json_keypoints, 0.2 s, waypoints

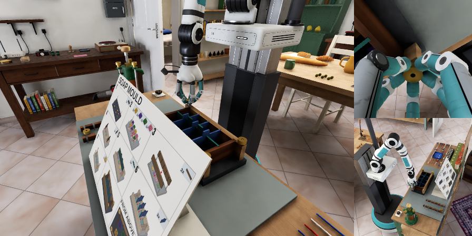R 397 108 118, 0 0 -100, -100 -1 0, 20, tips 0 -18 145, 17 -6 145, 11 15 146, -11 15 146, -18 -6 146. Base. Camera 782 674 441, -43 -74 -52, -86 50 0
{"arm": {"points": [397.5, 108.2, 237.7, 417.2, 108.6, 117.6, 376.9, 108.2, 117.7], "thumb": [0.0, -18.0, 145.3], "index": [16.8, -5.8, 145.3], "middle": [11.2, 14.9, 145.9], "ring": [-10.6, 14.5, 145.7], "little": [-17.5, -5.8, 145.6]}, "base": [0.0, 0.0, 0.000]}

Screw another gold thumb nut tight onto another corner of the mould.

{"arm": {"points": [397.1, 108.0, 233.7, 409.9, 108.1, 113.7, 384.2, 108.7, 113.7], "thumb": [0.0, -6.6, 139.6], "index": [2.0, -2.5, 136.5], "middle": [0.1, 0.5, 136.1], "ring": [-0.7, 0.5, 135.8], "little": [-2.5, 2.0, 136.6]}, "base": [0.2, -0.1, 0.000]}
